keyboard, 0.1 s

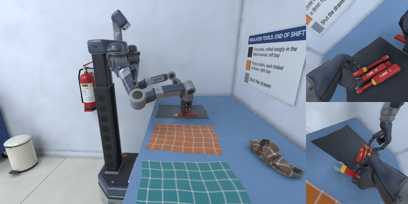R 194 414 1031, 0 100 0, 10 0 100, 13, tips 15 33 124, 24 60 126, 6 61 125, -10 43 56, -22 42 51. L 246 389 1223, 0 100 0, -99 0 11, 32, tips 14 -23 124, 23 -70 126, 6 -71 125, -10 -40 66, -22 -39 59. Base. Camera 1282, -1 30 95, 100 4 0

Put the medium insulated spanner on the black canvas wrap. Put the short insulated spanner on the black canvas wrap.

R> x13 L> d4 r8 w8 z4
